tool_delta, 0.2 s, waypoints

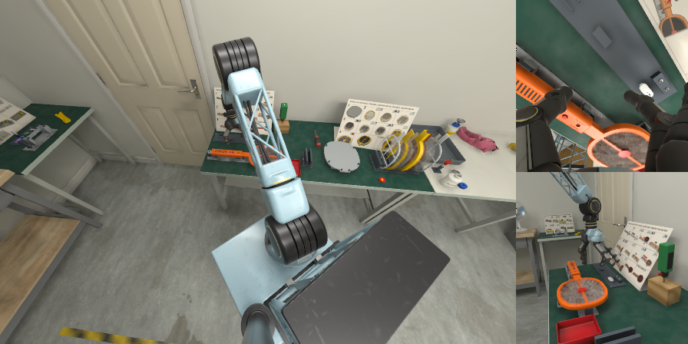R -148 825 852, 2 100 0, 79 -2 61, 85, tips 0 -61 176, 30 125 157, 0 47 177, -30 125 157. Camera 912, 0 82 57, 100 0 0

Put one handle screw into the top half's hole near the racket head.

R503528509500501518482t500509500i500500500m500489486r500500500
